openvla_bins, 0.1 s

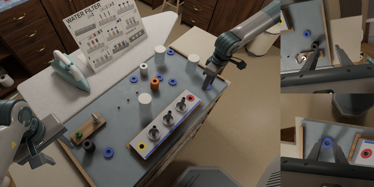R 335 -43 867, 3 55 83, -72 59 -37, 39. L -254 190 557, 3 55 83, -71 60 -37, 58. Base. Camera 738, -3 -55 -83

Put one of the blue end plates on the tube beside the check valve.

125 126 121 128 128 128 67 128 128 128 128 128 128 116 128 128 128
